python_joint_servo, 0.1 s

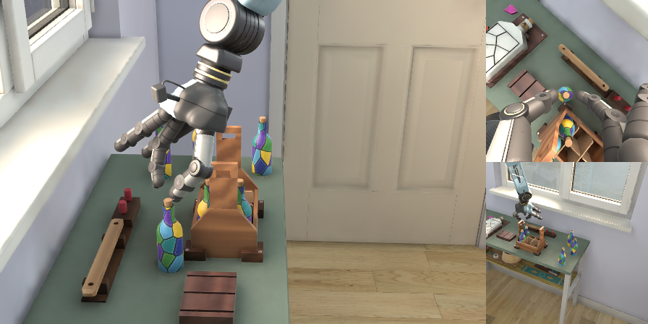R joints 32 46 24 107 22 14 10, 779 -76 169, 36 28 -89, 66 -75 3, 31, tips 0 -28 176, 30 125 157, 0 26 178, -30 125 157. Torso joints 582. Base. Camera 605 906 670, 5 -90 -42, -100 -5 1
arm.servo_j([0.561, 0.803, 0.415, 1.875, 0.384, 0.244, 0.173])
arm.gripper.move(0.031)
arm.move_thumb(0.000, -0.028, 0.176)
arm.move_index(0.030, 0.125, 0.157)
arm.move_middle(0.000, 0.026, 0.178)
arm.move_ring(-0.030, 0.125, 0.157)
torso.move(0.582)
base.move(0.000, 0.000, 0.000)

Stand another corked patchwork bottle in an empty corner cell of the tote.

arm.servo_j([0.566, 0.818, 0.418, 1.873, 0.382, 0.233, 0.166])
arm.move_middle(0.000, 0.027, 0.178)
arm.move_ring(-0.030, 0.124, 0.158)
